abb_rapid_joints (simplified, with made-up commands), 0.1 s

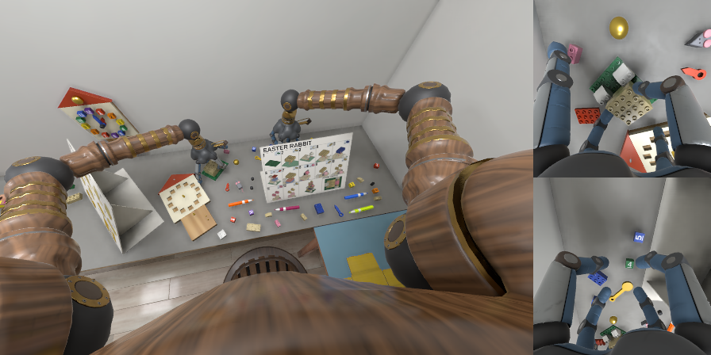R joints 42 82 -110 94 80 -71 -86, 695 -218 102, 0 0 -100, -77 63 0, 72, tips 0 -46 179, 46 0 179, 0 46 179, -45 0 179. L joints 44 73 -109 95 70 -67 108, 685 178 48, 7 -8 -99, -64 -77 1, 57, tips 0 39 178, 124 0 174, -1 -37 176, -115 0 177. Torso joints 388. Base. Camera 103 -12 855, 48 -9 -87, -18 -98 0
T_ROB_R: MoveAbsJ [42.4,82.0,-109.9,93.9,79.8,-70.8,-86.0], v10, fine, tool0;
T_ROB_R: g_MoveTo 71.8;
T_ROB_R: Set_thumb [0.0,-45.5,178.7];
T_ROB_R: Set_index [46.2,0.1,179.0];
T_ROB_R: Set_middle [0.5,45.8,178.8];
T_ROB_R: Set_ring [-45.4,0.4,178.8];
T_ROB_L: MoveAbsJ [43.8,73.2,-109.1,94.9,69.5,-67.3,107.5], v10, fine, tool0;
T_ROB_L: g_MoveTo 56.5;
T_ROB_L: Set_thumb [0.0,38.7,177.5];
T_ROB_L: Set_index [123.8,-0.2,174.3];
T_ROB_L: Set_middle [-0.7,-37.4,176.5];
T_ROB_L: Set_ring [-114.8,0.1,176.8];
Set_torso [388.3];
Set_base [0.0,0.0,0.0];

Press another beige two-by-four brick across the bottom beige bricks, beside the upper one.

T_ROB_R: MoveAbsJ [42.6,82.1,-109.9,94.4,79.7,-70.8,-85.7], v20, fine, tool0;
T_ROB_R: g_MoveTo 71.5;
T_ROB_R: Set_thumb [0.0,-45.7,178.2];
T_ROB_R: Set_index [46.0,0.1,179.1];
T_ROB_R: Set_middle [0.4,45.8,178.2];
T_ROB_R: Set_ring [-45.3,0.4,178.8];
T_ROB_L: MoveAbsJ [44.0,73.4,-109.1,95.7,69.1,-67.6,108.2], v40, fine, tool0;
T_ROB_L: g_MoveTo 41.2;
T_ROB_L: Set_thumb [0.0,11.1,164.3];
T_ROB_L: Set_index [129.2,-0.2,170.6];
T_ROB_L: Set_middle [0.0,0.4,156.9];
T_ROB_L: Set_ring [-114.9,0.1,176.7];
Set_base [0.1,0.0,0.0];
